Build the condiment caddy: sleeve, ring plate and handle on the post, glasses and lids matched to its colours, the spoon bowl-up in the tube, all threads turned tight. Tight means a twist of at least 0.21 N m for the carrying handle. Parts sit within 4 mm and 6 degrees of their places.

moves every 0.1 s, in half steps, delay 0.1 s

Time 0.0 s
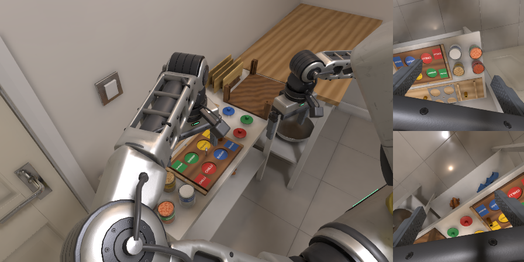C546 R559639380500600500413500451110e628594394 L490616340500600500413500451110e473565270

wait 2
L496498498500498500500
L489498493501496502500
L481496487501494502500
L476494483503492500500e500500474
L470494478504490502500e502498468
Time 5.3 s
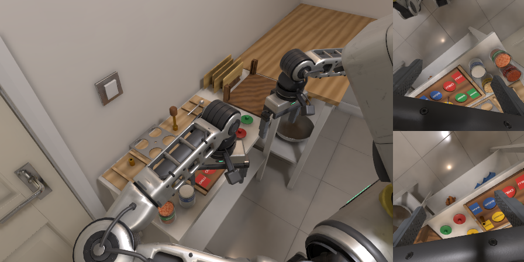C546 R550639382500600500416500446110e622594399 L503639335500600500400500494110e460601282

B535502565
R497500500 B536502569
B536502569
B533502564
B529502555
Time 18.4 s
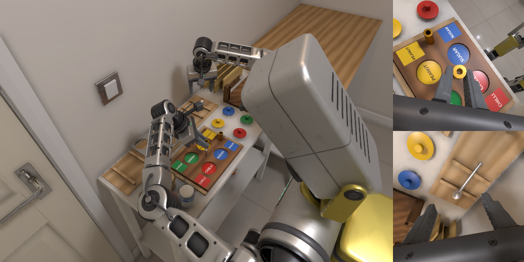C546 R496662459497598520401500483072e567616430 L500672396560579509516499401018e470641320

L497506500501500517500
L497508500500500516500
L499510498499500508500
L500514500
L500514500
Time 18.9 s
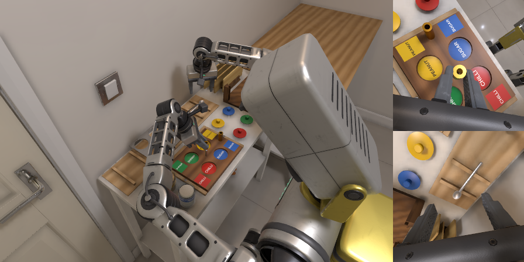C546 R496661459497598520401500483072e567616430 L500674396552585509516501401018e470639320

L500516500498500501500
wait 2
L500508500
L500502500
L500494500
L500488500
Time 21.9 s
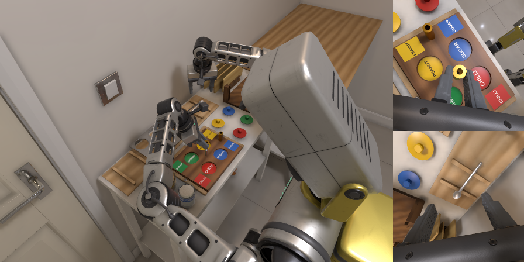C546 R496661459497598520401500483072e567616430 L500674396552585509516500401018e470638320

hold
hold
L499508498
L499500498
L500494500
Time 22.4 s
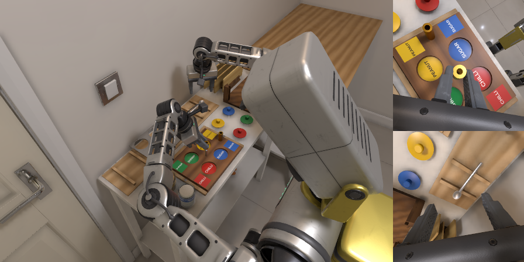C546 R496661459497598520401500483072e567616430 L500674396552585509516501401018e470639320

L500488500500500500500
L500488500
hold
hold
hold
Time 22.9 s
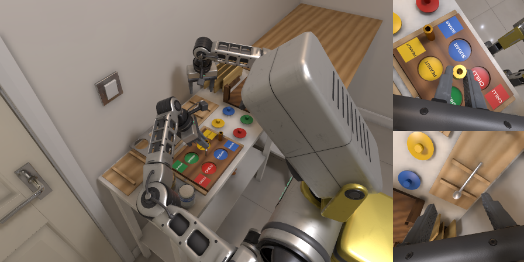C546 R496661459497598520401500483072e567616430 L500672396552585509516501401018e470638320

L500508500
L500516500500500497500
L500518500
L500514500
L500516500
hold
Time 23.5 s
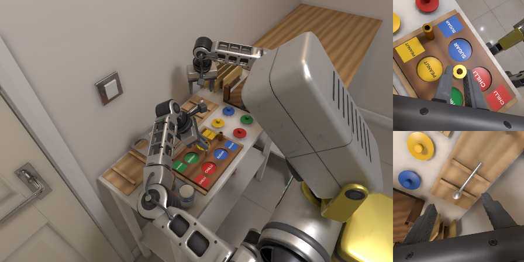C546 R496661459497598521401500483072e567616430 L500674396554584510516501401018e470640320

hold
L500508500
L500502500
L500494500
L498490501
L500490500
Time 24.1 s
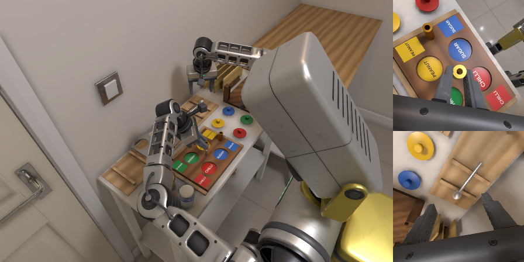C546 R496662459497598520401500483072e567616430 L500674396553584509516500401018e470639320

hold
L500498500
hold
L500500500
L500506500502500499500
L502512499502500496500
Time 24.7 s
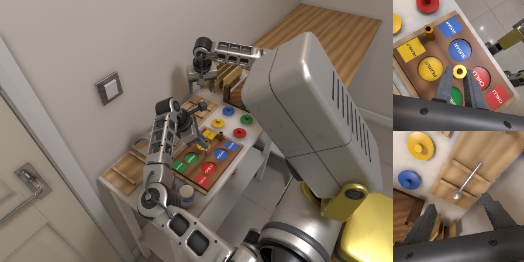C546 R496661459497598520401500483072e567616430 L500673396553584509516501401018e470639320

L500516500
L500516500
L500514500500498500500
hold
hold
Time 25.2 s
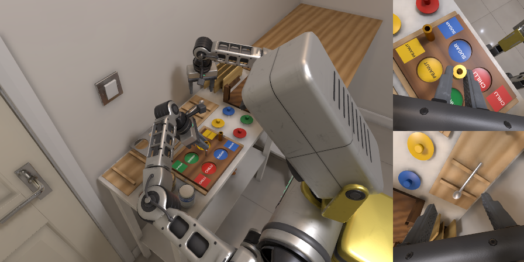C546 R496661459497598521401500483072e567616430 L500674396555583511516502401018e470641319

hold
L500508500
L500500500
L500494500
L500488500
L500490500
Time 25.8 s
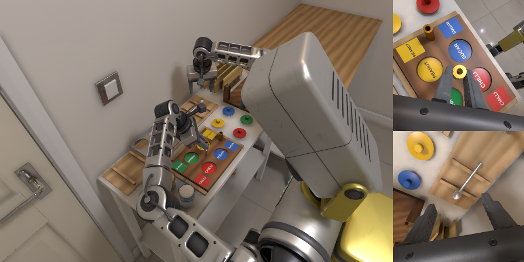C546 R496662459497598520401500483072e567616430 L500674396555583510516501401018e470640319

hold
hold
L500502500501500494500
L500504500501500489500
L500510500501500489500
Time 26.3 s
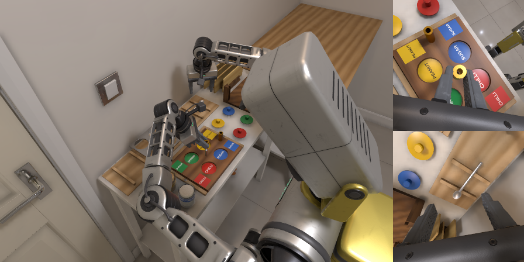C546 R496661459497598520401500483072e567616430 L500673396557581510516501401018e470640319

L500512500
L500514500
L500512500
L500508500
hold
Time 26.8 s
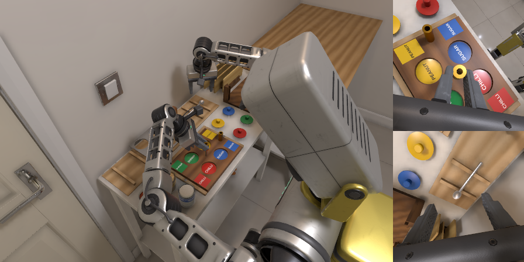C546 R496661459497598520401500483072e567616430 L500676396560579511516501401018e470643319

hold
hold
L500514500e499500498
L500530500
L500538500
L500538500
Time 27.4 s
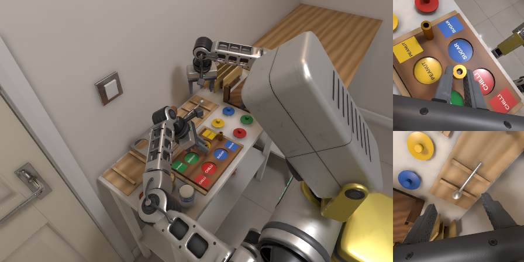C546 R496661459497598520401500483072e567616430 L500680396560579511516501401018e470645318

L500528500
L500518500
L500510500
hold
L500500500
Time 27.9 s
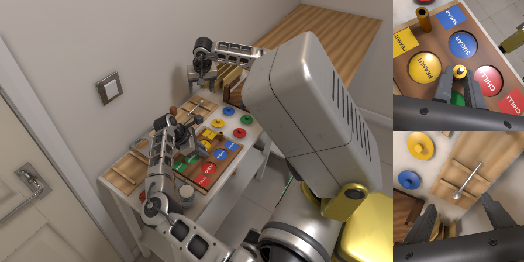C546 R496662459497598520401500483072e567616430 L500686396560579511516501401018e471647318

hold
L500500500500500500518
hold
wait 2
L500498500
L494482499
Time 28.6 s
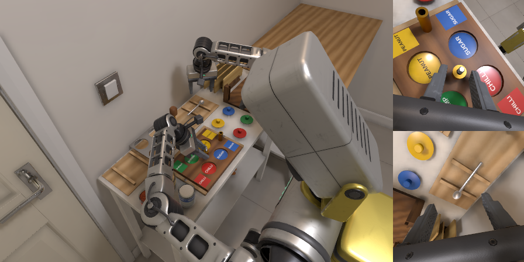C546 R496662459497598520401500483072e567616430 L500686396560579511516501401036e471647318

R500498500 L487460497
R499482496 L482438491501502502500
R494468487 L478428482501506504500
R486472467 L477440462502512509500
R479488445 L477462439503518516500e462476459
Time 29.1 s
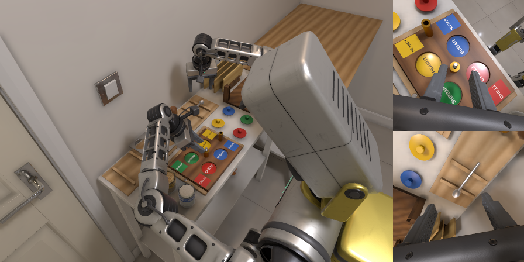C546 R495657457497598520401500484072e566614430 L496672393558581510513502401036e468641317

R470504424 L475484418505526522500e455484444
R467518411 L473496403506532526540
R464526405 L472500399505534529500
R462526405 L472502399505534529500
R457526406 L472502399505534529500
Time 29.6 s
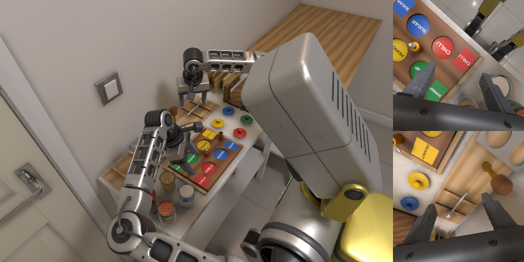C546 R486660435497598521401500483072e561615428 L489669369540592501486507401076e457638302

R453526410500500500500 L472502399505534529500e472486425
R441526421 L474500401505534529500e473464416
R429526434 L474500401504532527500e479464414
R416526460 L473500406504532527500e486478416
R409524486 L475498415505530525500
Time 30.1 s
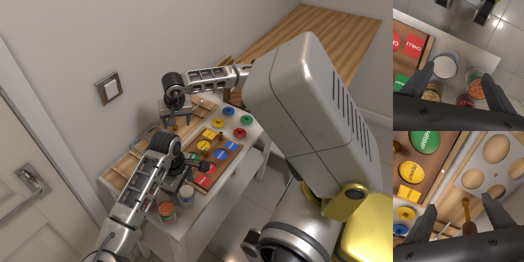C546 R470667413497598521401500484072e545617419 L482669342513599498455504411076e450632280

R418528504 L482498437504522517500
R426532514 L489498460502514512500
R443544515 L494500479499508506500
R460558511 L497500493500502503500
R478560510
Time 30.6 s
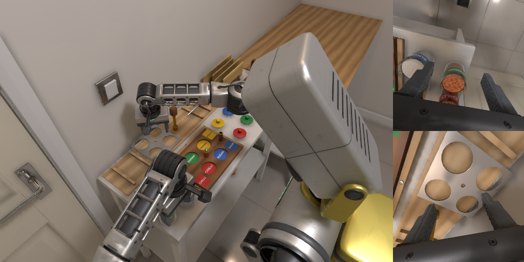C546 R451677414497598520401501484072e526623399 L478669329500600500442500419076e449630266

R489552506
R495534504
R498516501
hold
hold
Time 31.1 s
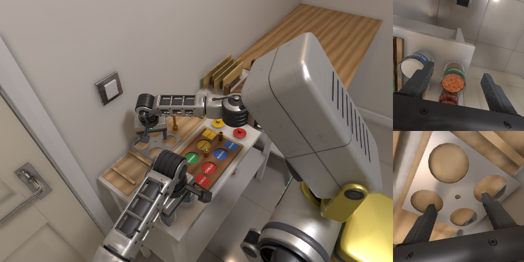C546 R449687415497598521401500483072e522629392 L478669329500600500442500419076e449630265

R498502501
R500512503
R500524503500502500500
R501528504
R500526500
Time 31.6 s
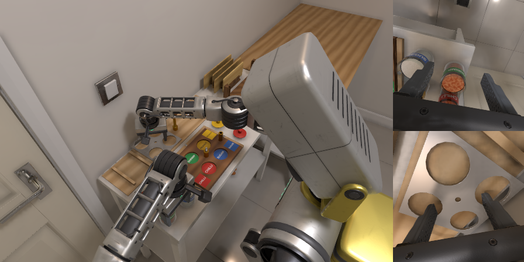C546 R449690416497598521401500484072e522631391 L478669330500600500442500419076e449630265

R500518500
hold
hold
hold
R500504500500500500460
R500504500500500500460
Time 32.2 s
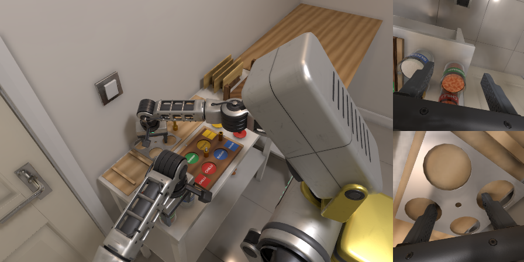C546 R449693416497598521401500484059e521632390 L478669329500600500442500419076e449630265

R500504500500500500460
R498504501500500500490
R498504501500500500490
R500504500500500500490
hold
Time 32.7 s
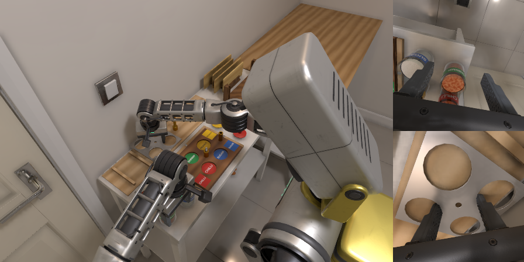C546 R449693416497598521401500484055e521632390 L478669329500600500442500419076e449630265

hold
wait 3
R500486500
R503470497
R515462490
R529468479
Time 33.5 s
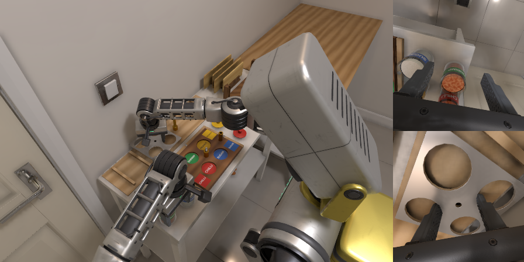C546 R449690416497598521401500484055e522631392 L478669330500600500442500419076e449630265

R541472472
R554470462
R565466453
R578462450
R588460452
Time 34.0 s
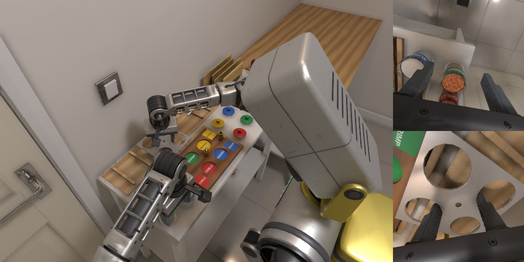C546 R461682407496598521401499484055e534624410 L478669330500600500442500419076e449630265

R593458463
R597458470
R599460479
R595464484
R579486490
